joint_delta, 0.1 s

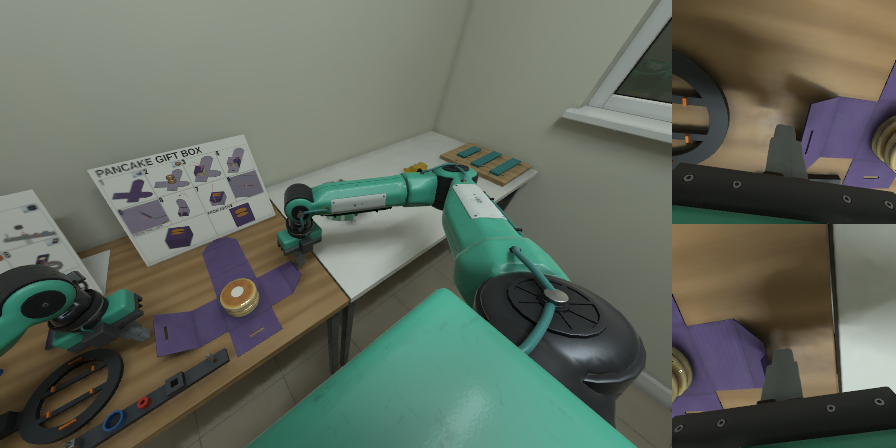R joints 73 50 -84 115 -100 83 65, 512 -194 38, 0 11 -99, -1 -99 -11, 0. L joints 65 48 -69 114 79 -90 -118, 520 190 60, 0 -15 -99, 0 -99 15, 0. Torso joints 576. Base. Camera 122 -46 571, 59 -42 -69, -58 -82 0

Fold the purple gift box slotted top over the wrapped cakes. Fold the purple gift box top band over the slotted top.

R476511504493502460478500 L453516515490490546465500 B500500500
